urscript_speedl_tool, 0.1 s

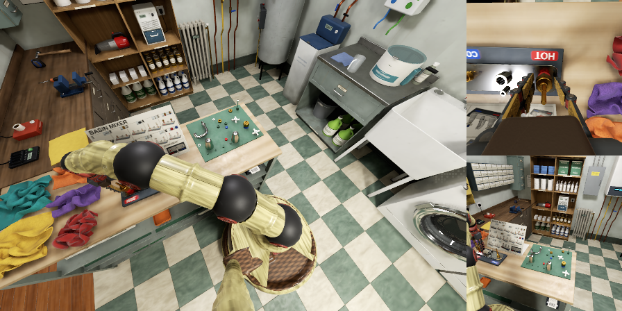R -563 783 264, 1 100 0, -87 1 -49, 47. Base. Camera 859, 1 86 50, 100 -1 0

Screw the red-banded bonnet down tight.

speedl(in_tool([0.000, 0.000, 0.000, 0.00, 0.00, 0.00]), a=5)
rq_move(205)
set_base([0.000, 0.000, 0.00])
